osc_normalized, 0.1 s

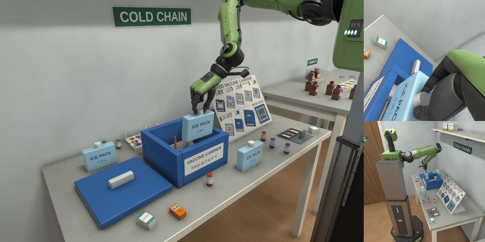R 396 -316 267, 11 -21 -97, 97 24 6, 10, tips 15 30 124, 15 65 125, 6 45 63, -10 43 55. Base. Camera 678 399 548, -26 -88 -39, -95 30 -4

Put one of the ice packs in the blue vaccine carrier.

[0.007, -0.010, -0.032, 0.036, 0.028, 0.006, 1.00, 0.000, 0.000, 0.000, 0.000, 0.000, 0.000, 0.000, 0.000, 0.000, 0.000, 0.000, 0.000, 0.000, 0.000, 0.000]
